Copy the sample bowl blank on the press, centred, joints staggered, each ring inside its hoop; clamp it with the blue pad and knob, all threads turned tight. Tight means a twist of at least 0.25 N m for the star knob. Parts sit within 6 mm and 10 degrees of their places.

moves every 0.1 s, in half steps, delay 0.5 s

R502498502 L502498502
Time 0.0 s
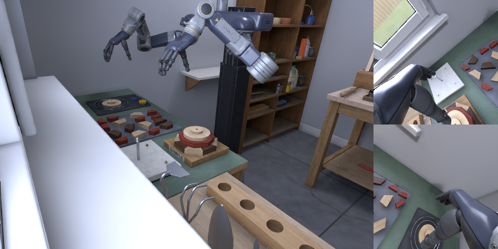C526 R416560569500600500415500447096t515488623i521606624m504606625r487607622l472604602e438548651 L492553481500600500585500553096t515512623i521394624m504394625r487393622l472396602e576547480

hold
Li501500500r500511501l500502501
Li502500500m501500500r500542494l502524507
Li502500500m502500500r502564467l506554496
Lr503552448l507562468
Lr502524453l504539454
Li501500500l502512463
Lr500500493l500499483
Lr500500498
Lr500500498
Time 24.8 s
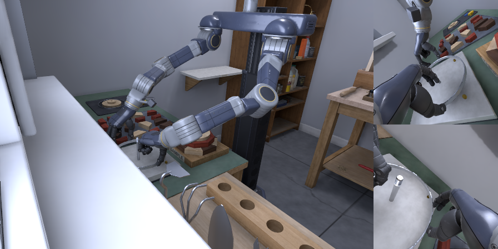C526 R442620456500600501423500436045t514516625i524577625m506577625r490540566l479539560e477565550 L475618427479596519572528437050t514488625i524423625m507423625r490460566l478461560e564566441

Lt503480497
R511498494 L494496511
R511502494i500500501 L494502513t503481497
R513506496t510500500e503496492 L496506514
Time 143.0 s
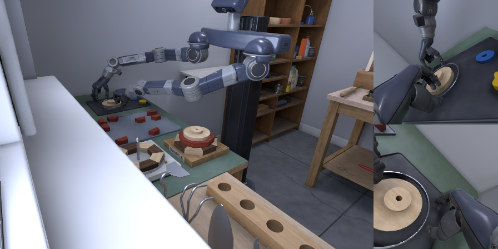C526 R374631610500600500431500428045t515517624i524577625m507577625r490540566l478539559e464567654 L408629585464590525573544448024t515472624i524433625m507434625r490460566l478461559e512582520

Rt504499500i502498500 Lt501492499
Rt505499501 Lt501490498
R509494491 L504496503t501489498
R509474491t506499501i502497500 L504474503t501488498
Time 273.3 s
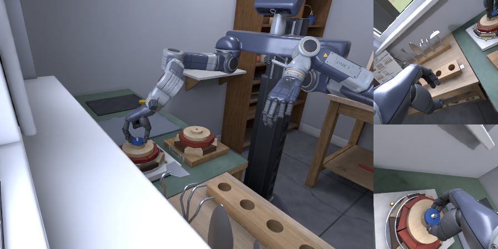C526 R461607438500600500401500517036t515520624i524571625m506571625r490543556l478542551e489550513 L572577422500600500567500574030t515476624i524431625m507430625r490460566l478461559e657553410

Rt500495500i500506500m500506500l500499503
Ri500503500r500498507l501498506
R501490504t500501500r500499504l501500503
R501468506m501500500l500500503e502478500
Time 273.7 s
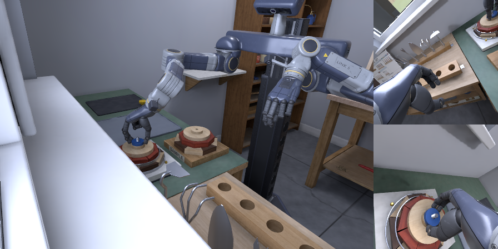C526 R461607438500600500401500517043t515517624i524575625m506575625r490543556l478542551e489550513 L572577422500600500567500574030t515476624i524431625m507430625r490460566l478461559e657553410

R500458516500504500500t500499500i500502500m501502500r500500502l500500502
R496470542500512500500r500499503
R491490572500522500500r500500502
R488504593500528500500r500500502l500500501
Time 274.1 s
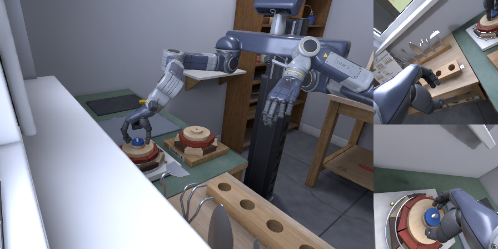C526 R461607439500600500401500517053t515512624i524580625m506581625r490541562l479540556e489550513 L572577422500600500567500574030t515476624i524431625m507430625r490460566l478461559e657553410

R486510605500532500500e474498569
R487512611500534500500
R487512611500534500500l501499501
R487512611500534498500e485498573
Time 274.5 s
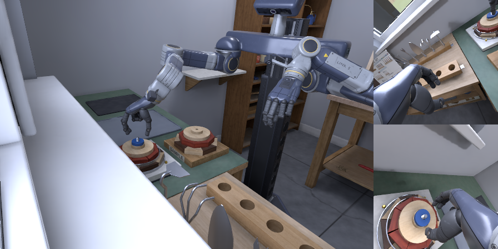C526 R460601447500600500403500526055t515512624i524582625m507582625r490540565l478540558e486546519 L572577422500600500567500574030t515476624i524431625m507430625r490460566l478461559e657553410

R485512611500534498500e492480568
R485512611502534500500e500462567
R487512611502534500500e504466569
R487512611500534498500e503494575
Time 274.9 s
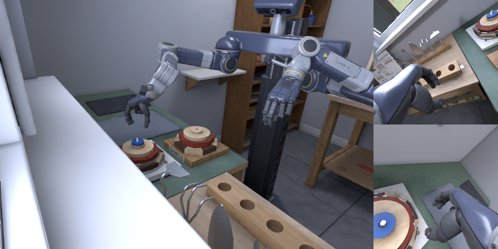C526 R457603470499600499413499549056t515511624i524582625m507582625r490540566l478540559e480546535 L572577422500600500567500574030t515476624i524431625m507430625r490460566l478461559e657553410

R488512609500534498500e503516575
R488512609500534498500e507516574
R488512609500534500500e513506573
R488512609502534500500e519492565
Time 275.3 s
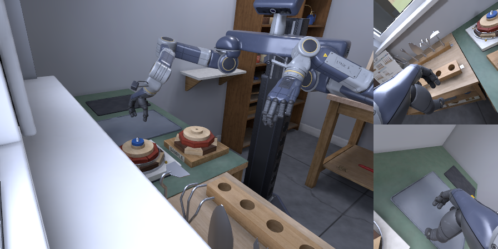C526 R453606494499600500428499569056t515511624i524582625m507582625r490540566l479539560e480540552 L572577422500600500567500574030t515476624i524431625m507430625r490460566l478461559e657553410

R488512609502534500500e523490564
R488510609500534500500e526484558
R488510609500534500500e528488557
R488510609500534500500e527488549
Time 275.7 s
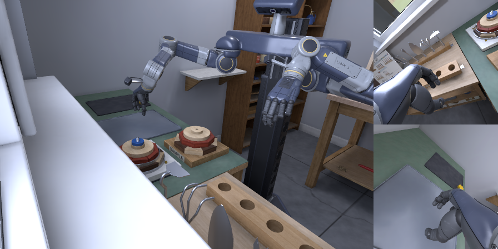C526 R450609518500600499448500586056t515511624i524582625m507582625r490540566l479539560e481542569 L572577422500600500567500574030t515476624i524431625m507430625r490460566l478461559e657553410

R488510609500534500500e527492547
R487510611502534500500e528498545
R488512609502534500500
R488512609500534500500
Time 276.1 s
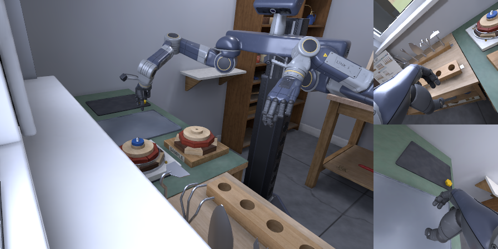C526 R447612542500600500472500596056t515511624i524582625m507582625r490540566l479539560e487539583 L572577422500600500567500574030t515476624i524431625m507430625r490460566l478461559e657553410

R488512609500532500500
R488512609500532500500e518514527
R488510605500534500500e515512520
R489508599502532500500e510512514
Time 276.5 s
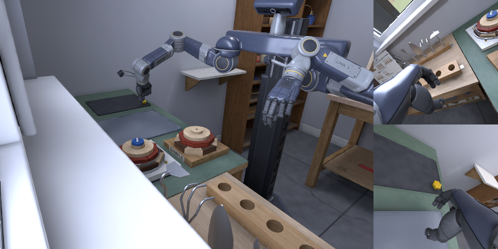C526 R444615566500600500498500600056t515511624i524582625m507582625r490540566l479539560e493539594 L572577422500600500567500574030t515476624i524431625m507430625r490460566l478461559e657553410

R492512584502526500500
R496520554502516502500
R500522528502508502500
R500512510
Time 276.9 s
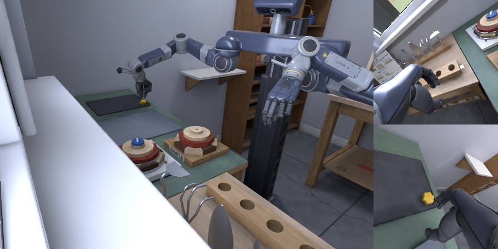C526 R440618590500600499523501597056t515511624i524582625m507582625r490540566l479539560e498542601 L572577422500600500567500574030t515476624i524431625m507430625r490460566l478461559e657553410

R502500502500500500500
hold
hold
hold
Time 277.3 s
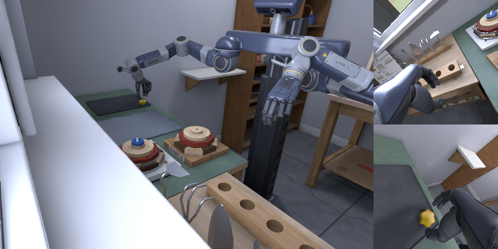C526 R439622603500600500537500593056t515511624i524582625m507582625r490540566l479539560e499546602 L572577422500600500567500574030t515476624i524431625m507430625r490460566l478461559e657553410

hold
R503498496
hold
hold
hold
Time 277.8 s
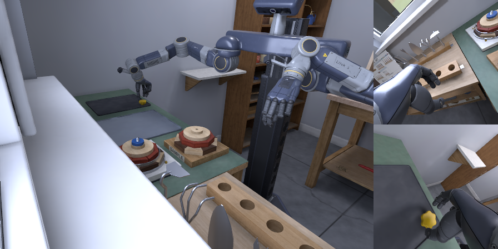C526 R439622604500600500537500593056t515511624i524582625m507582625r490540566l479539560e499546602 L572577422500600500567500574030t515476624i524431625m507430625r490460566l478461559e657553410

R504512499500502500500
R507524497500504500500
R505530497500504500500
R502526498
R502516500
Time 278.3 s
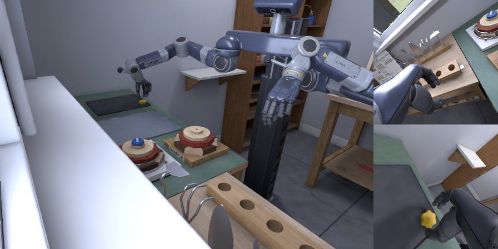C526 R439622603500600500537500593056t515511624i524582625m507582625r490540566l479539560e498546602 L572577422500600500567500574030t515476624i524431625m507430625r490460566l478461559e657553410

hold
hold
Rt500504500i500496500m500496500
Rt500512500i500488500m500488500
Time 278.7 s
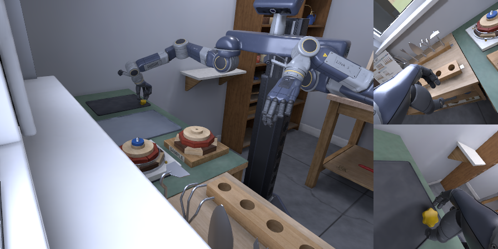C526 R439627603500600500539500592056t515511624i524582625m507582625r490540566l479539560e497550601 L572577422500600500567500574030t515476624i524431625m507430625r490460566l478461559e657553410

R502500500t500512500i500488500m500488500
Rt500511500i500488500m500488500
Rt500499500i499499500m500499500
Rt501516496i498492498m499493497r500500499l500500499
R502500498t503534489i498485495m499486494r500500497l500500497
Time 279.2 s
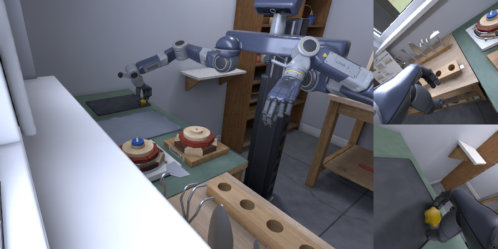C526 R439629603500600500539500592052t515513624i524580625m507580625r490540566l479539560e497551601 L572577422500600500567500574030t515476624i524431625m507430625r490460566l478461559e657553410

Rt505545482i498478493m499480492
Rt505542483r500500497l501500497
Rt505541484i497477493m499480492r500500497l501501497
Rt503533489i497481495m499483494
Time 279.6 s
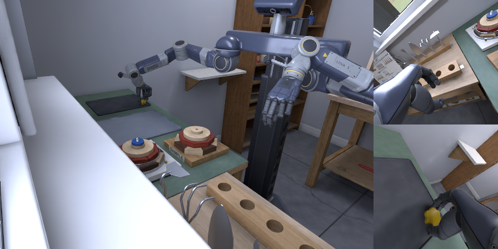C526 R439629603500600500539500592039t515518625i524572626m507572626r490540566l479539560e497551601 L572577422500600500567500574030t515476624i524431625m507430625r490460566l478461559e657553410

Rt503531490i497482496m500484495r500500497l500500498
Rr500500497l500500498
R502496500l500500498
R502478498i498482495r499501498l500501498e500482498
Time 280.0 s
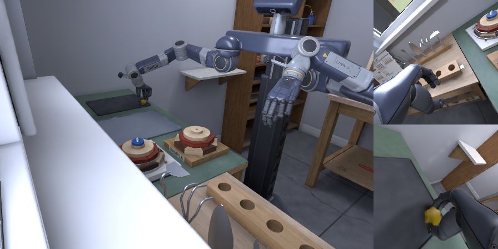C526 R439629603500600500539500592035t515522624i525572625m506571625r491540563l479539556e497551601 L572577422500600500567500574030t515476624i524431625m507430625r490460566l478461559e657553410

R503458494500498502500
R505456481500486502500
R510468461500474500500r500501499l500501499
R511478439500460498500
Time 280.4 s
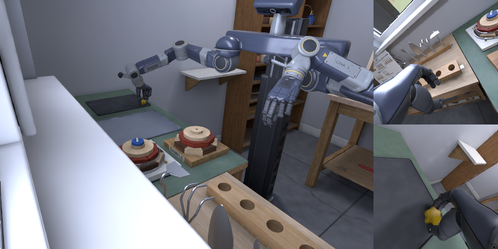C526 R439629603500600500539500592035t515521624i524572626m506571625r491540559l479540553e497551601 L572577422500600500567500574030t515476624i524431625m507430625r490460566l478461559e657553410

R512482423500450500500e505468497
R513484413500446500500r500501499
R513482411500444500500
R513482411500444500500
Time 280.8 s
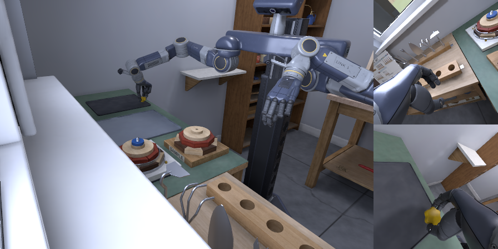C526 R440622599499600500532500595035t515521624i524572626m507571625r490541558l479541552e499545602 L572577422500600500567500574030t515476624i524431625m507430625r490460566l478461559e657553410

R513484411500444500500
R514484409498442500500e493504493
R514484409498442500500e493508495
R513486413500444500500t503534489i497481495m499483494r500501499e490498488
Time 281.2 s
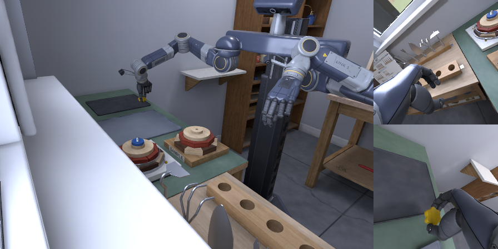C526 R442618582500600500495500600035t515521624i524572626m507571625r490542556l478541551e500539601 L572577422500600500567500574030t515476624i524431625m507430625r490460566l478461559e657553410

R513484413500444500500t503532490i498482495m499484494e489490482
R514484409498442500500e489506490
R513484411498442500500e487522492
R513484411500444500500e484514487
